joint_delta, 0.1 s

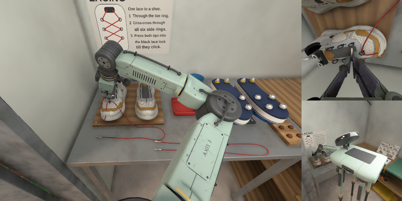R joints 58 94 -70 112 87 -83 -15, 768 23 129, 43 18 -88, -86 38 -34, 5. Torso joints 599. Base. Head -17 41. Camera 236 -24 516, 72 -22 -66, -29 -96 0

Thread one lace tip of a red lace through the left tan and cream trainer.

R500500497502494502503495 B500500500
